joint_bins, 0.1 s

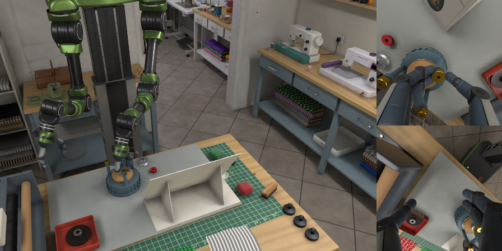R joints 25 0 122 -14 -85 -162, 441 -421 1071, -1 0 -100, -68 73 1, 90, tips 0 -54 146, 12 53 146, -12 53 147. L joints -35 27 73 9 -61 167, 581 -143 1003, 0 0 -100, 69 -72 0, 20, tips 0 20 146, 12 -17 147, -12 -17 147. Torso joints 779. Base. Camera 1696 -336 1971, -76 35 -55, 42 91 0

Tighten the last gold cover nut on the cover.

128 128 128 128 128 128 182 128 128 128 128 128 128 128 128 128 133 131 123 156 118 82 3 128 126 127 128 130 128 128 129 127 128 128 128 128
